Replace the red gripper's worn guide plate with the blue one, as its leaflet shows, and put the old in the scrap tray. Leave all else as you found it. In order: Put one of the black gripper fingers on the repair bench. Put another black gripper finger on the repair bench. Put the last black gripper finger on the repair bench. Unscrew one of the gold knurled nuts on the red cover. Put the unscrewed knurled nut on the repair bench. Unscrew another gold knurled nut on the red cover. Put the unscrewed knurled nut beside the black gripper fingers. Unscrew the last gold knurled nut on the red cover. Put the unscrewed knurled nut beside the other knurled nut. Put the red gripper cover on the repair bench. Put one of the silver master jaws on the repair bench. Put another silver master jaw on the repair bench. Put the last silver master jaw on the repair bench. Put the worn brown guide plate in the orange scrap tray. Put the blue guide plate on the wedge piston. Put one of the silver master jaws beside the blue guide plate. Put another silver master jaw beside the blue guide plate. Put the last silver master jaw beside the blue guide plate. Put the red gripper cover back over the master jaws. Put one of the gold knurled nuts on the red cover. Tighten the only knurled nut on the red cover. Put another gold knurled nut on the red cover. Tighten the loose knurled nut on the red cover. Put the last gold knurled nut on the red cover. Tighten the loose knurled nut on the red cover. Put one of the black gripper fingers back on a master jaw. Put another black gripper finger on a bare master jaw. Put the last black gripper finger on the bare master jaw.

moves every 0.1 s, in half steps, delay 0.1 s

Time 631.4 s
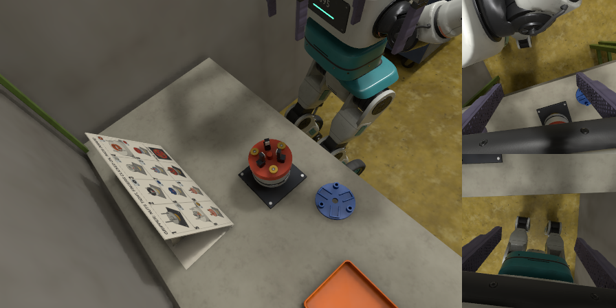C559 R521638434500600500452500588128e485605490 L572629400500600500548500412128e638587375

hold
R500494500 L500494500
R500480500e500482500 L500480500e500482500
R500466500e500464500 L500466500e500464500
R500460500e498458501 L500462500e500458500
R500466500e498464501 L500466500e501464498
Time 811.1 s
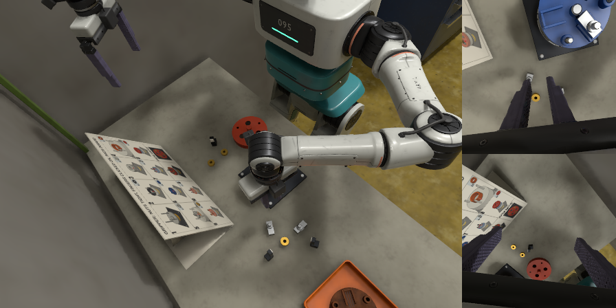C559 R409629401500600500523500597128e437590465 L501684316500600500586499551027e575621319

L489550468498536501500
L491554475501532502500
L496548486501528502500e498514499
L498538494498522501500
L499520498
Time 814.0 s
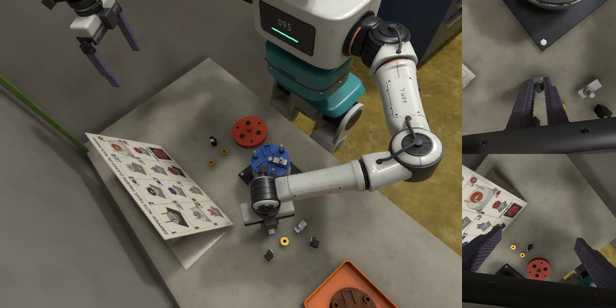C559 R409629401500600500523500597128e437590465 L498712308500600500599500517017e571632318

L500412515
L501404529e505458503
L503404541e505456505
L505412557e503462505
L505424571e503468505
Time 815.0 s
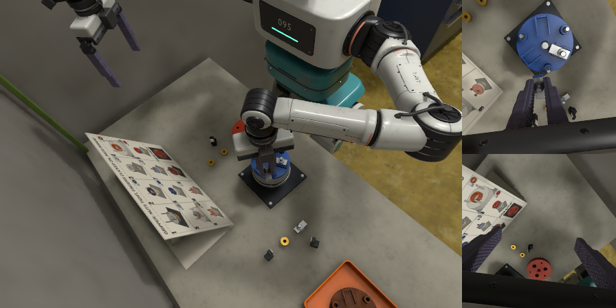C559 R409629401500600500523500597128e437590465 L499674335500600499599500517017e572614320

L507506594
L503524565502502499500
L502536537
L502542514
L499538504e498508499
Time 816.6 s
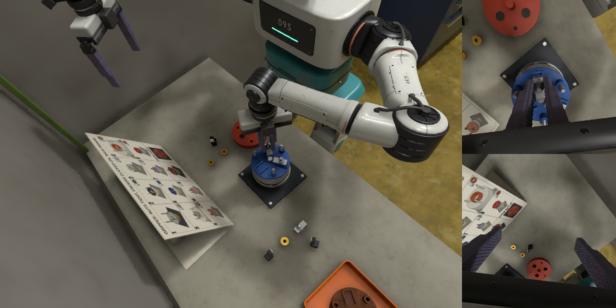C559 R409629401500600500523500597128e437590465 L501684359500600500599500517017e566616321

L496504499
hold
L500502500
L500504500
L502506499
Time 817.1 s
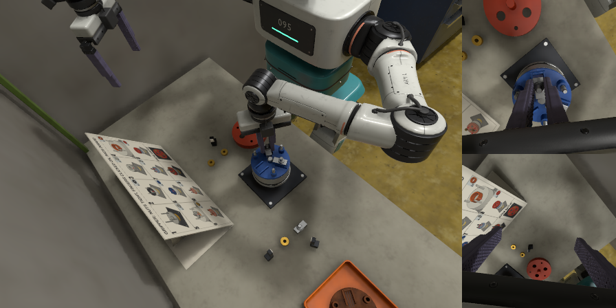C559 R409629401500600500523500597128e437590465 L501685359500600500599500517017e565616321

L502506499
hold
hold
L500502500500500500515
L500502500500500500510
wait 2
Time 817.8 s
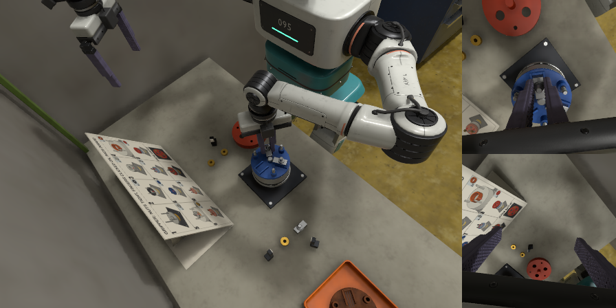C559 R409629401500600500523500597128e437590465 L501686359500600500599500516019e566617321

hold
hold
L501496502
L500482500
L500466500
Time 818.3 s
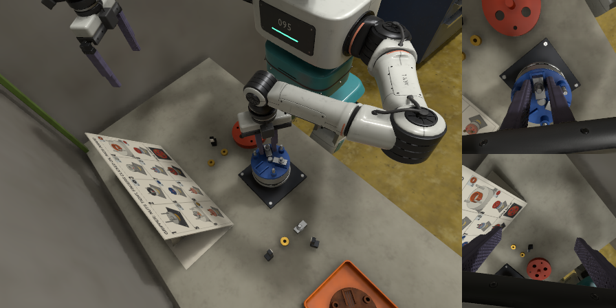C559 R409629401500600500523500597128e437590465 L501686359500600500599500517027e565617321

L501456496500502500500
L503456489500508500500
L512468466500518500500
L520482443500528500500
L524496429500534500500
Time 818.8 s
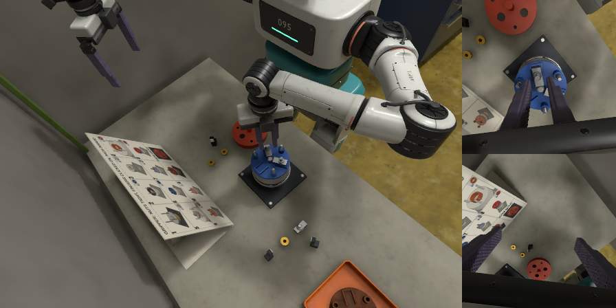C559 R408629402500600500523500597128e437590465 L501676357500600500599500512027e569614321

L525506425500534500500
L525512425500534500500e545516496
L525514425498536499500e545510498
L524518427498536501500
L524524427498536501500
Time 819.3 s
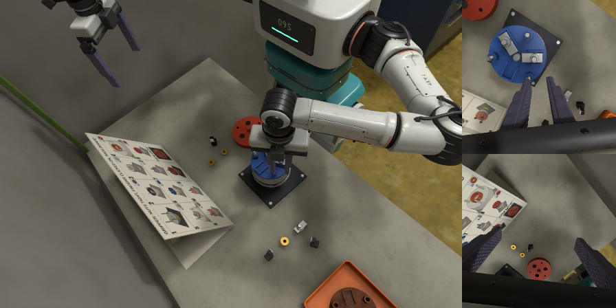C559 R409629401500600500523500597128e437590465 L509677335500600500597500476027e582618319

L524530429498536501500
L523534432499536498500
L522540434499536498500
L519546439498536501500
L518556450498536501500
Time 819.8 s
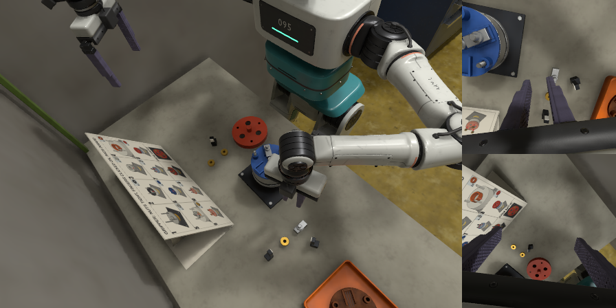C559 R409629401500600500523500597128e437590465 L515684317500600501585500448027e591625319

L514560461498534501500
L508554475498526501500
L503540489498518501500
L501522498500510500500
L500506500500504500500
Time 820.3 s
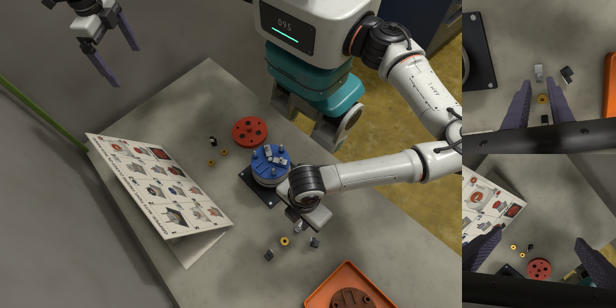C559 R409629401500600500523500597128e437590465 L519700306500600500565500424027e593630319

hold
hold
hold
L500516500
L500532500
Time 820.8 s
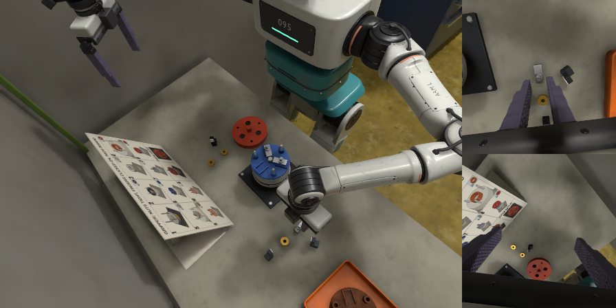C559 R409629401500600500523500597128e437590465 L519701306500600500564500423027e593630319

L500546500
L500550500e498506501
L500540500
L500526500
hold
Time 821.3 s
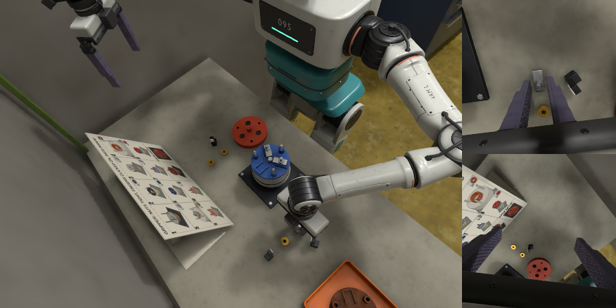C559 R409629401500600500523500597128e437590465 L519712306500600500564500423027e592633319

hold
L500500500
L500500500500500500473
hold
hold
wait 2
